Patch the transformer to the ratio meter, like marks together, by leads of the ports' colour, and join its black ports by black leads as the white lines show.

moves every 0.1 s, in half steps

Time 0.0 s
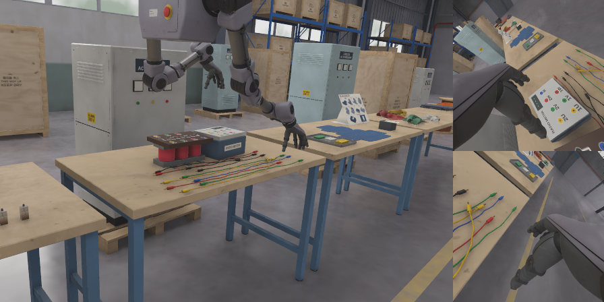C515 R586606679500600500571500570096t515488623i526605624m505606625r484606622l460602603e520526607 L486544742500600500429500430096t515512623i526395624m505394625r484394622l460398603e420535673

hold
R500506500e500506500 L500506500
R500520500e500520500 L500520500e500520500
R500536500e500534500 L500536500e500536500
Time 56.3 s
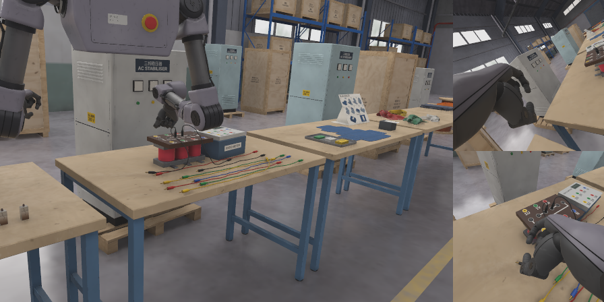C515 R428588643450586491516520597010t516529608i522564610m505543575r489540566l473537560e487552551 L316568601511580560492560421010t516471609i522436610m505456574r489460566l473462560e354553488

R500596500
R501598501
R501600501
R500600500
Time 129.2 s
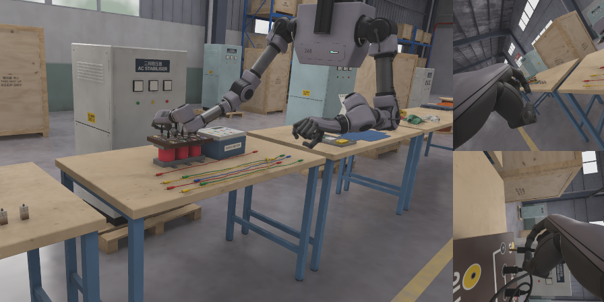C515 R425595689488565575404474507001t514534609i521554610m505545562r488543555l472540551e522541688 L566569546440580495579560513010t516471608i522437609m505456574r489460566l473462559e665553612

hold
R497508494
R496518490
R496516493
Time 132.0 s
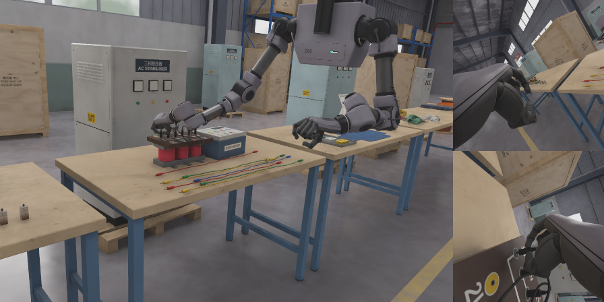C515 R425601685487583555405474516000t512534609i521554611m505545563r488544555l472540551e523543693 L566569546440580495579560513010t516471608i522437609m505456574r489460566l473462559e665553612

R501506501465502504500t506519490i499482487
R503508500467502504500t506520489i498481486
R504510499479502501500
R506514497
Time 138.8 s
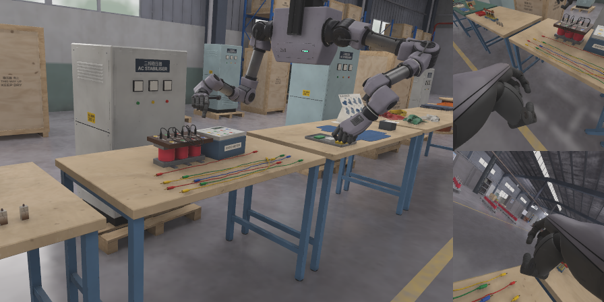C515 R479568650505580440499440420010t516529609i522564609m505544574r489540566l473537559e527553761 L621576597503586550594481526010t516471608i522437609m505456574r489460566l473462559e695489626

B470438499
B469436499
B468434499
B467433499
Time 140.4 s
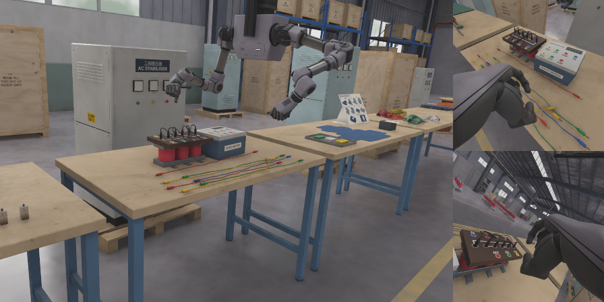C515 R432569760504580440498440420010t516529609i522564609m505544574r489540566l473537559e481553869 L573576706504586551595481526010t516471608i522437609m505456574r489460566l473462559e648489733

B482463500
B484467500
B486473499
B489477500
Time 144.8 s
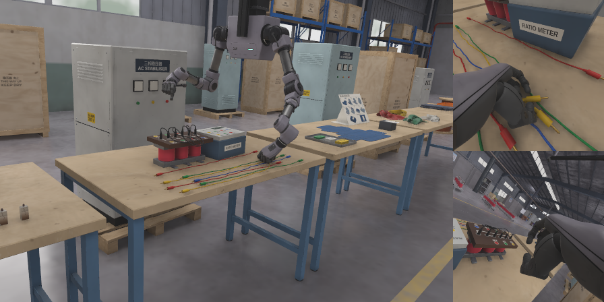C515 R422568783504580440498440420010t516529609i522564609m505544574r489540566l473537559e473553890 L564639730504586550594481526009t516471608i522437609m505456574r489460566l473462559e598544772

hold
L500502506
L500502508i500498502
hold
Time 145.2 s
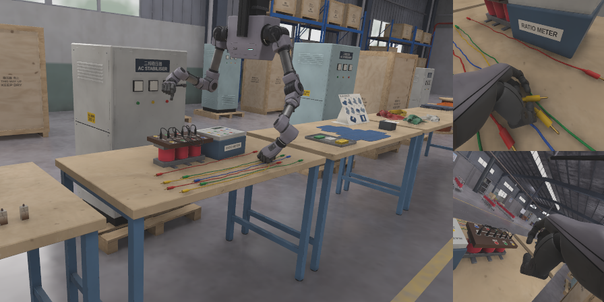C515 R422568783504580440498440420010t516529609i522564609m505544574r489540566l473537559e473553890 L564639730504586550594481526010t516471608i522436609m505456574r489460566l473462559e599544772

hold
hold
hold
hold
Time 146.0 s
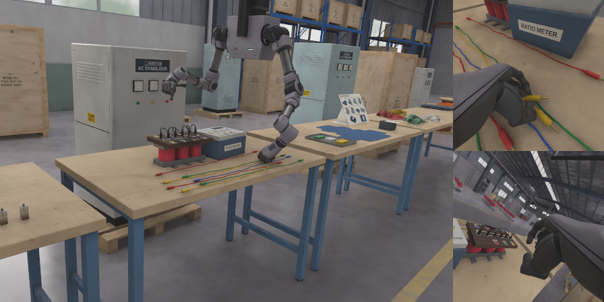C515 R422568783504580440498440420010t516529609i522564609m505544574r489540566l473537559e473553890 L564639731503586550594481526004t516467608i522440610m505456574r489460566l473462559e599544772

Lt500497500i500505500
Li500505500
Lt500498500i500505500
Lt500500499i500502499
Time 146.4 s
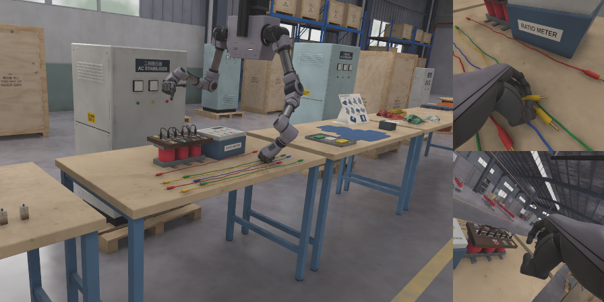C515 R422568783504580440498440420010t516529609i522564609m505544574r489540566l473537559e473553890 L564639731504586550595481526001t516466609i522443610m505456574r489460566l473462559e599544772

Lt501493497i500507496m500500498r500500498l500500499
Lt501488494i499512492m500500497r500500497l500500497
Lt502486493i499514491m500500497r500500497
L500498503i499513492m500500497r500500497
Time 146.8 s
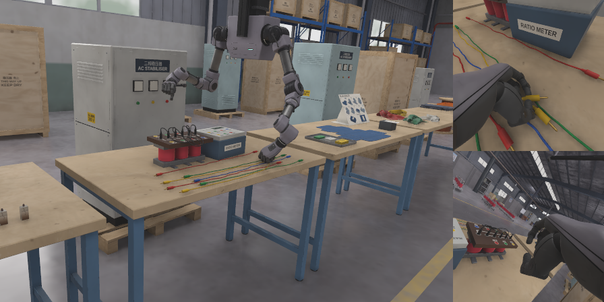C515 R422568783504580440498440420010t516529609i522564609m505544574r489540566l473537559e473553890 L564639731504586551594480526000t515465608i522445609m505456572r489460563l473462557e599544772

L499492501i499512493m500500497r500500497l500500498
L500486500m500500497r500500497l500500498
L501480499t503486494m500500497r500500497l500500498
L500482500m500500497r500499497l500499498
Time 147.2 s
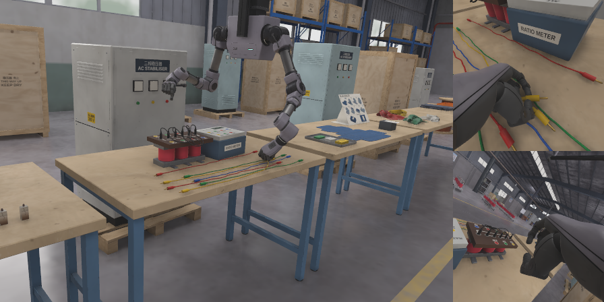C515 R422568783504580440498440420010t516529609i522564609m505544574r489540566l473537559e473553890 L564636731504586550594480526000t514465608i522445609m505456567r489460559l473462554e602544774

hold
Li499513492m500500497r500499498l500499498
hold
hold
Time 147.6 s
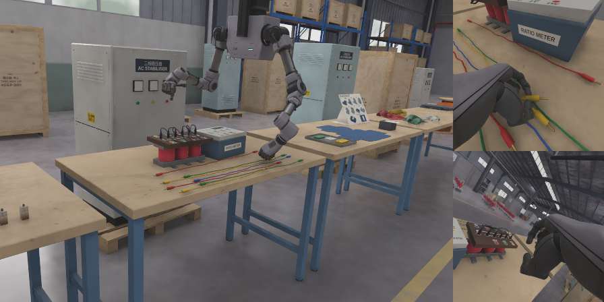C515 R422568783504580440498440420010t516529609i522564609m505544574r489540566l473537559e473553890 L564636731504586550594480526000t513464608i522445609m505456564r488458557l473461553e603544774

L500486500t504487493m500499498r500499499l500499498
L499466499
L496446499
L492432500
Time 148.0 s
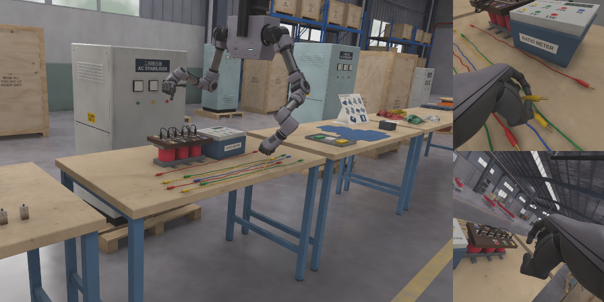C515 R422568783504580440498440420010t516529609i522564609m505544574r489540566l473537559e473553890 L563627731504586550594480526000t514465608i522445609m505455563r488457556l472460551e608542776

L480420500490504504500
L469408500479510510500
L460408502471514514500
L453414501467514515500
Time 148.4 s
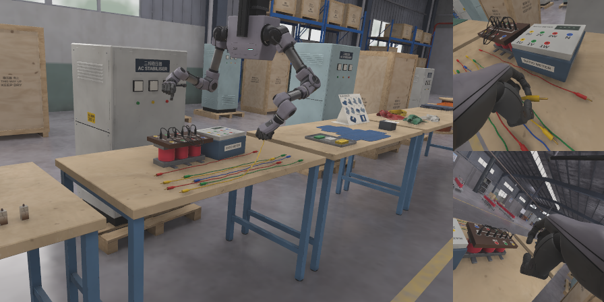C515 R422568783504580440498440420010t516529609i522564609m505544574r489540566l473537559e473553890 L556608730501594534597491521000t513464608i522445609m505455563r488457556l472460551e622534778

L448428501467514515500
L446438502467516515500
L445444501464516515500
L443452499463516516500
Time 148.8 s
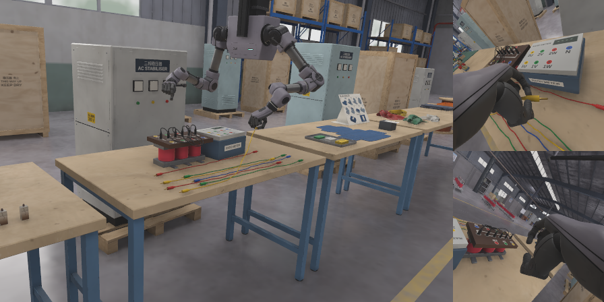C515 R422568783504580440498440420010t516529609i522564609m505544574r489540566l473537559e473553890 L546596730495599513599504512000t513464608i522445609m505455563r488457556l472460551e628531781

L441460499464514515500
L439464500464514515500
L436468500464516515500
L438474502464516515500
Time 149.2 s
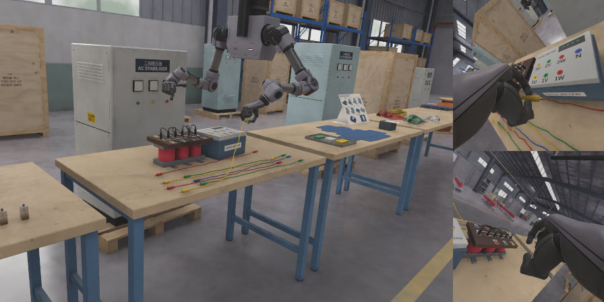C515 R422568783504580440498440420010t516529609i522564609m505544574r489540566l473537559e473553890 L532588729483598487599516498000t513464608i522445609m505455563r488457556l472460551e622538788

L436480500464514515500
L436484500464514515500
L436488500464516515500
L435490499464516515500
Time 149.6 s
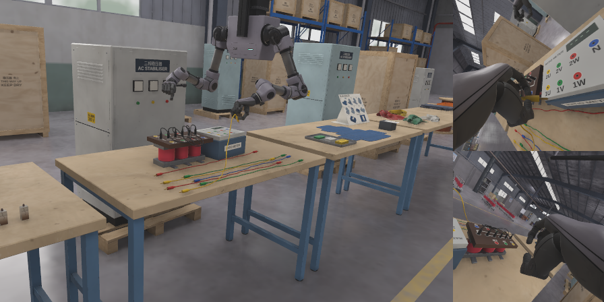C515 R422568783504580440498440420010t516529609i522564609m505544574r489540566l473537559e473553890 L518584728470589465595525481000t514464608i522445609m505455563r488457556l472460551e610547797

L436498500464516515500
L435504502464516515500
L435512502466514514500
L438520499467514512500
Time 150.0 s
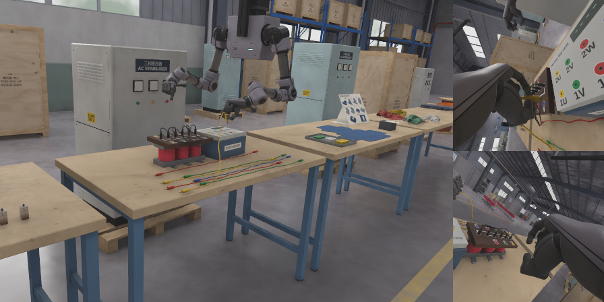C515 R422568783504580440498440420010t516529609i522564609m505544574r489540566l473537559e473553890 L502584727455571446588527462000t514464608i522445609m505455563r488457556l472460551e595552805

L446532499476510510500
L455544499486506505500
L470544501
L486536500
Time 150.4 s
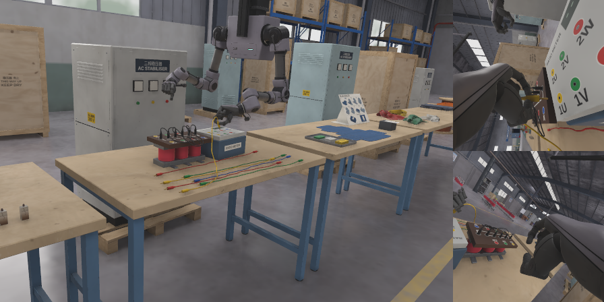C515 R422568783504580440498440420010t516529609i522564609m505544574r489540566l473537559e473553890 L493593727450564442586526456000t514464608i522445609m505455563r488457556l472460551e585554807

L497524500
L500510500
hold
hold
hold
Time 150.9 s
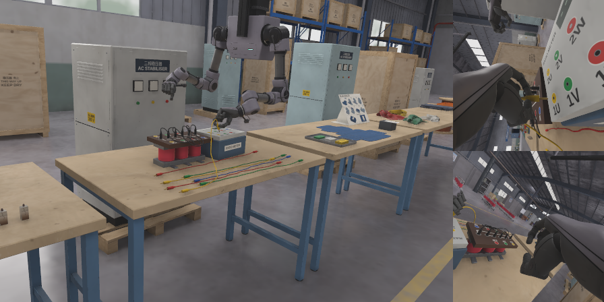C515 R422568783504580440498440420010t516529609i522564609m505544574r489540566l473537559e473553890 L493595727450564442586526456000t514464608i522445609m505455563r488457556l472460551e584555806

L500510500
L497520500
L496518499
L496508499
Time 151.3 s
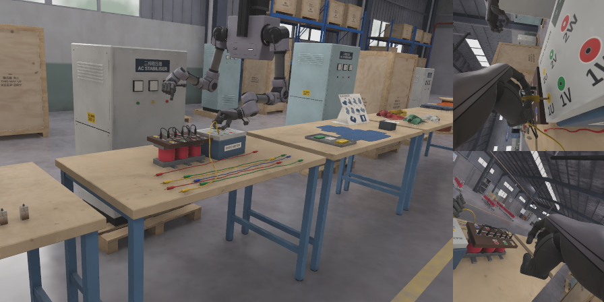C515 R422568783504580440498440420010t516529609i522564609m505544574r489540566l473537559e473553890 L492598727450564442586526456000t513464608i522445609m505455563r488457556l472460551e584555806

L496504499
L496504499
L496504499
hold
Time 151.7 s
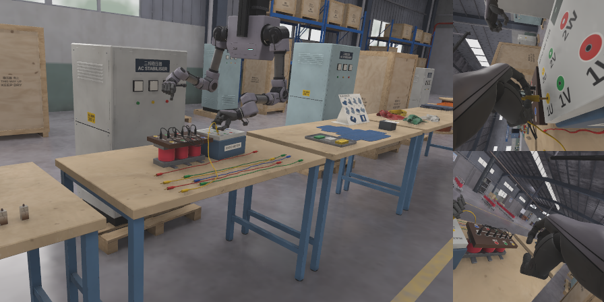C515 R422568783504580440498440420010t516529609i522564609m505544574r489540566l473537559e473553890 L491599727450564442586526456000t513464608i522445609m505455563r488457556l472460551e583555805

L500504500
L503504503
L507502504
L510500507
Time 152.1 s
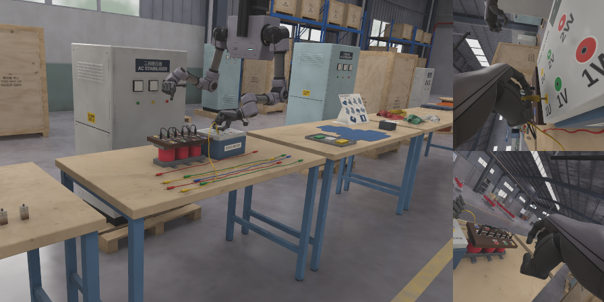C515 R422568783504580440498440420010t516529609i522564609m505544574r489540566l473537559e473553890 L492599727450564442586526456000t513464608i522445609m505455563r488457556l472460551e583555806

L508502506
L504502504
hold
hold
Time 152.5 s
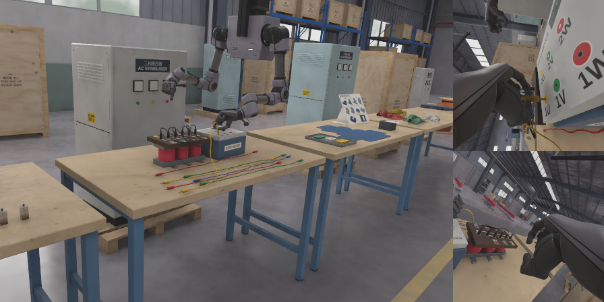C515 R422568783504580440498440420010t516529609i522564609m505544574r489540566l473537559e473553890 L493599728450564442586526456000t513464608i522445609m505455563r488457556l472460551e584555806

L506500503501500499500t505485492i499514491
L510498507506500497500t505483491i499516489
L510498507507500496500
L508502506510498496500
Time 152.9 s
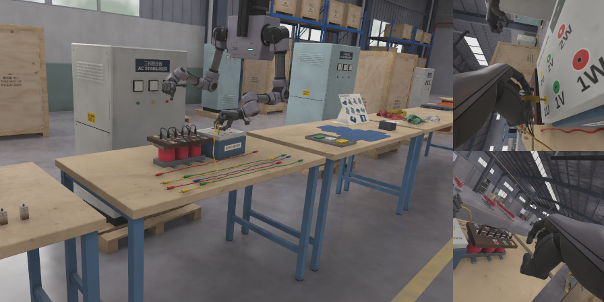C515 R422568783504580440498440420010t516529609i522564609m505544574r489540566l473537559e473553890 L494599729452567444586526457000t513464608i522445609m505455563r488457556l472460551e585555807

L506504503513498493500
L504506501517498492500t506482490i499517489
L501508499521498490500
L501508499526498486500
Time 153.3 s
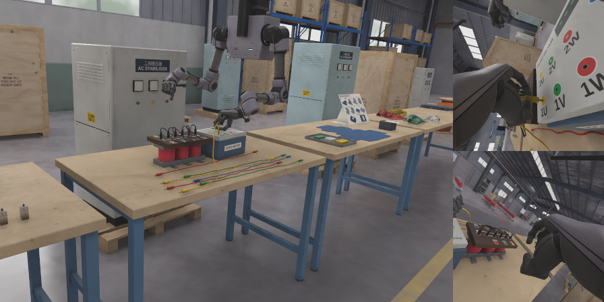C515 R422568783504580440498440420010t516529609i522564609m505544574r489540566l473537559e473553890 L494600729456577453589527462000t512464608i522445610m505455563r488457556l472460551e583555805

L500508500529498483500
L500508503531498484500
L500508503534498484500
L500506503533498485500
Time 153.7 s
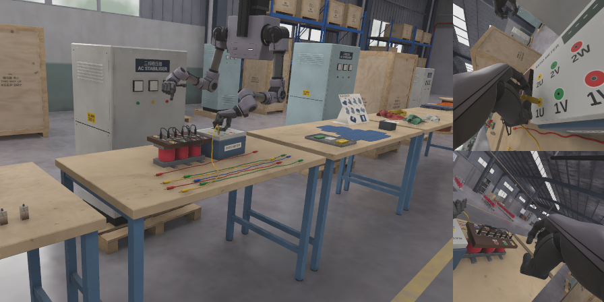C515 R422568783504580440498440420010t516529609i522564609m505544574r489540566l473537559e473553890 L494601729467590471592524469000t510464608i522445610m505455562r488457556l472460551e578555799

L503510506520498489500t508481490i499518488
L506516509509500494500
L507522510
L507526510
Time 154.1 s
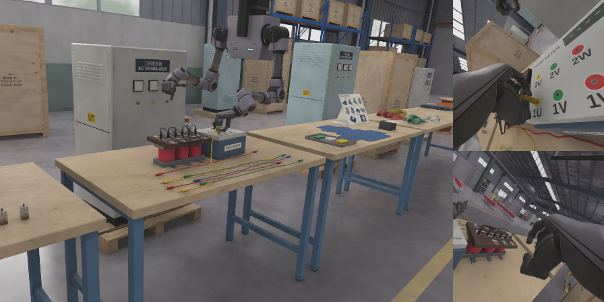C515 R422568782504580440498440420010t516529609i522564609m505544574r489540566l473537559e473553890 L495603729469592476593523471000t509463608i522445610m505455562r488457556l472460551e577555797

L510534513
L511536514
hold
hold
hold
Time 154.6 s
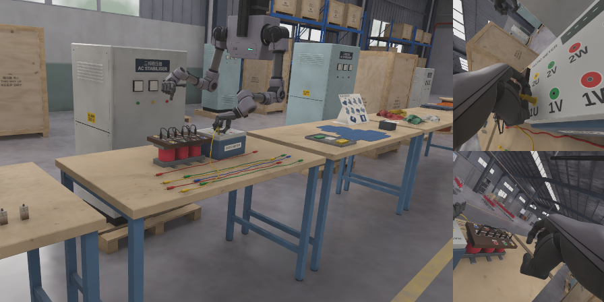C515 R421568782504580440498440420010t516529609i522564609m505544574r489540566l473537559e473553890 L495604730469592476593524471000t508462606i522445610m505455561r488457556l472460551e577555798

L504514507t510486493i499516489m500500502r500500501l500500501
L500502503t508495497i500507494m500501506r500501504l500501504
L499500501t508505501i501496498m500501508r500500507l500501506
L501498501t507509502i501491499m500501511r500502509l500500506
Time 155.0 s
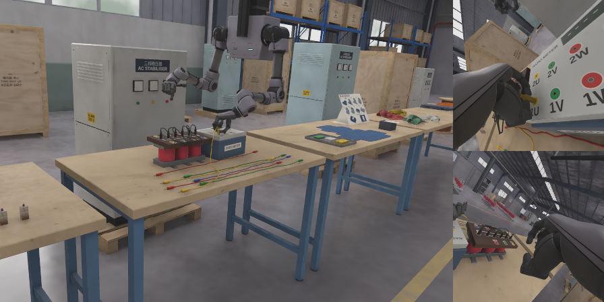C515 R422568783504580440498440420010t516529609i522564609m505544574r489540566l473537559e473553890 L495604729470593477593523471001t513465607i522442609m505457566r488458561l473461555e576555797

L507484507500500503500t506509502i501491500m500500511l500501505
L515466513t502506501m500499510
L522444514500500500500t500502500i500499501m500498508
L532428516501502496500i500501500m500499502
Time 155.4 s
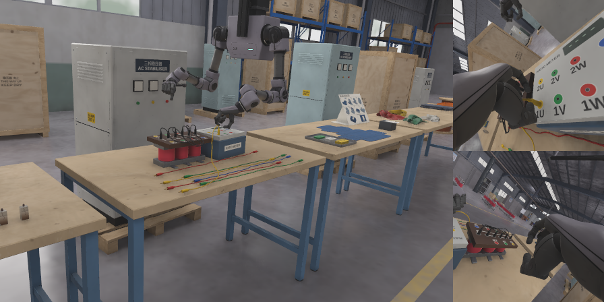C515 R422568783504580440498440420010t516529609i522564609m505544574r489540566l473537559e473553890 L499595732470592477593523471011t516472609i522435610m505456577r489460566l473462559e581555799

L555436525506506489500m500500498
L574462531512512480500t500499500m500501497
L587496532515514475500
L590528527515516472500
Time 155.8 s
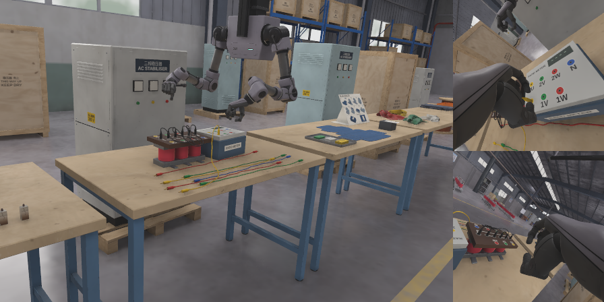C515 R422568783504580440498440420010t516529609i522564609m505544574r489540566l473537559e473553890 L516590739483597486593512464010t516471609i522436609m505456575r489460566l473462559e595552796

L590546524515516472500
L590552518515514472500
L593552516515514472500
L592550514515514472500
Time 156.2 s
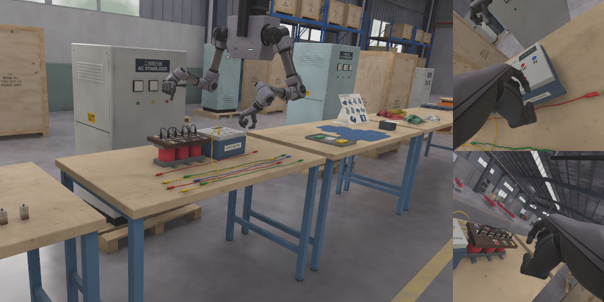C515 R422568783504580440498440420010t516529609i522564609m505544574r489540566l473537559e473553890 L534599743500600496590498456010t516471609i522436609m505457575r489460566l473462559e607547792

L592548511515512472500
L595548511516512473500
L597546511515510475500
L596544510515510475500
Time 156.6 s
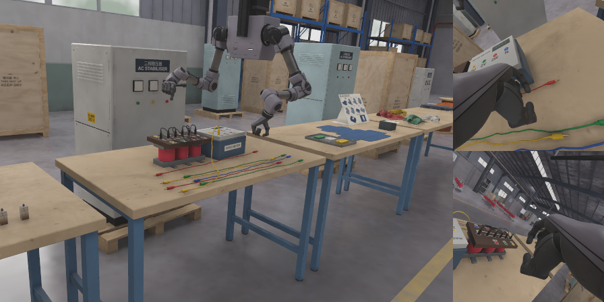C515 R422568783504580440498440420010t516529609i522564609m505544574r489540566l473537559e473553890 L558611746522597507583485447010t516471609i522436609m505457575r489460566l473462559e613544789

L596544510516510476500
L595544509516508479500
L595546511516508479500
L586550514516508482500
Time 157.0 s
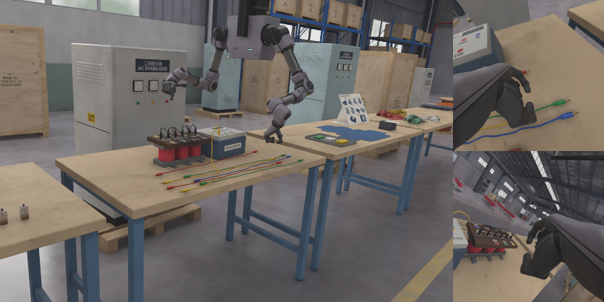C515 R422568783504580440498440420010t516529609i522564609m505544574r489540566l473537559e473553890 L577619748536592516578480440010t516471609i522436609m505457575r489460566l473462559e616542787

L569556519514508483500
L549556522513508487500
L524550524510506493500
L505540520506506497500
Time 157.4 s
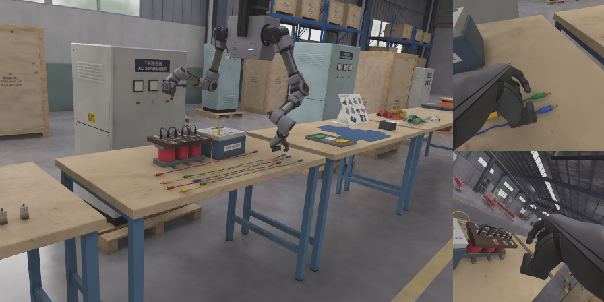C515 R422568783504580440498440420010t516529609i522564609m505544574r489540566l473537559e473553890 L589631754545586523572480434010t516471609i522436609m505457575r489460566l473462559e609545787

L498522510
hold
L500500500
hold
